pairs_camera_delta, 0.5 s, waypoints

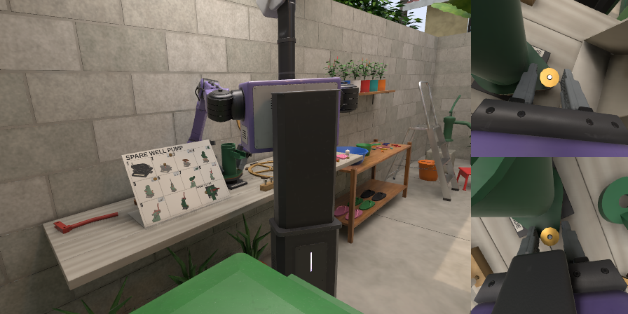R 20 53 1500, -34 94 2, -46 -18 87, 39. L -90 82 1406, 63 74 -25, -57 22 -79, 39. Base. Camera 1282, -5 -97 -23

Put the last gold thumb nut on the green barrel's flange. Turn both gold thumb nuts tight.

R: position x=+1 y=+0 z=-2 rotation rx=-1.2 ry=-22.8 rz=-5.2 grip=-22 | L: position x=-2 y=+0 z=-1 rotation rx=-0.9 ry=-22.1 rz=-5.7 grip=-22 | base forward=+0 left=+0 turn_left=+0.0
